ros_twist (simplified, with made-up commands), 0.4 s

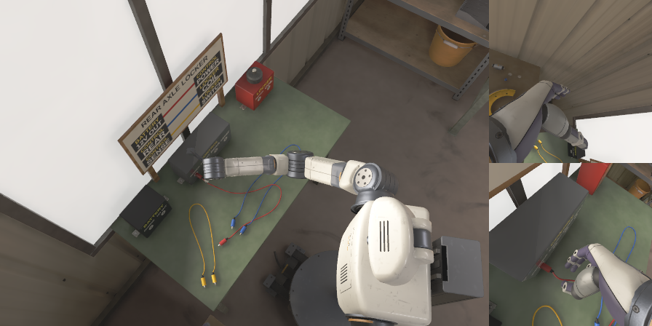R 609 -303 843, 35 25 -90, -34 -86 -37, 26, tips 15 26 124, 24 67 126, 6 67 125, -10 41 65, -22 39 59. L 471 278 1371, 79 -54 -29, -42 -82 38, 96, tips 15 12 123, 21 -106 124, 4 -106 125, -13 -107 122, -28 -104 102. Base. Camera 337 229 2265, 10 -39 -92, -99 -16 -4

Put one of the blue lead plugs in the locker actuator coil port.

right_twist: {linear: {x: -0.037, y: 0.041, z: 0.007}, angular: {x: -0.57, y: -0.23, z: 0.40}}
right_gripper: {position: 0.026}
right_thumb: {thumb_x: 0.000, thumb_y: 0.000, thumb_z: 0.000}
right_index: {index_x: 0.000, index_y: 0.000, index_z: 0.000}
right_middle: {middle_x: 0.000, middle_y: 0.000, middle_z: 0.000}
right_ring: {ring_x: 0.000, ring_y: 0.000, ring_z: 0.000}
right_little: {little_x: 0.000, little_y: 0.000, little_z: 0.000}
left_twist: {linear: {x: 0.000, y: 0.000, z: 0.000}, angular: {x: 0.00, y: 0.00, z: 0.00}}
left_gripper: {position: 0.096}
left_thumb: {thumb_x: 0.000, thumb_y: 0.000, thumb_z: 0.000}
left_index: {index_x: 0.000, index_y: 0.000, index_z: 0.000}
left_middle: {middle_x: 0.000, middle_y: 0.000, middle_z: 0.000}
left_ring: {ring_x: 0.000, ring_y: 0.000, ring_z: 0.000}
left_little: {little_x: 0.000, little_y: 0.000, little_z: 0.000}
cmd_vel: {linear: {x: 0.000, y: 0.000}, angular: {z: 0.000}}
